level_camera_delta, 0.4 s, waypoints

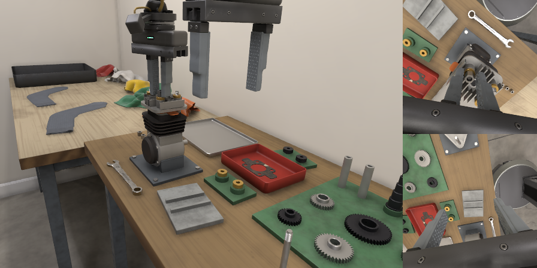R 37 73 357, 0 100 0, -84 0 -54, 76. L -83 139 594, 0 100 0, -83 0 55, 21. Base. Camera 339, 1 37 93, 100 -3 0

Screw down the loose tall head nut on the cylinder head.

R500500500500500500500 L500500500500395500500 B500500500
